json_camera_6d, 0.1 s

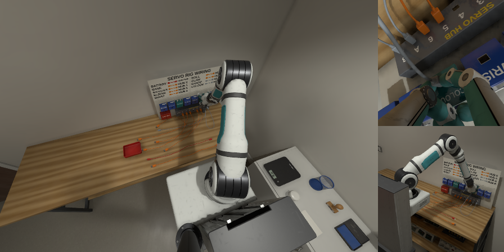R 123 -214 1098, -22 -8 97, -24 -96 -14, 38, tips 0 28 100, 9 -3 144, 16 22 108, -15 20 107, -14 -5 147. Camera 950, 0 -56 -83
{"arm": {"position": [0.123, -0.214, 1.098], "rotation": [-0.946, 0.264, -0.189, -0.241, -0.961, -0.136], "gripper": 0.038, "thumb": [0.000, 0.028, 0.100], "index": [0.009, -0.003, 0.144], "middle": [0.016, 0.022, 0.108], "ring": [-0.015, 0.020, 0.107], "little": [-0.014, -0.005, 0.147]}}

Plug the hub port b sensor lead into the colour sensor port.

{"arm": {"position": [0.121, -0.218, 1.099], "rotation": [-0.946, 0.265, -0.189, -0.241, -0.960, -0.139], "gripper": 0.038, "thumb": [0.000, 0.028, 0.100], "index": [-0.003, -0.001, 0.136], "middle": [0.016, 0.022, 0.108], "ring": [-0.015, 0.021, 0.107], "little": [-0.001, -0.001, 0.140]}}
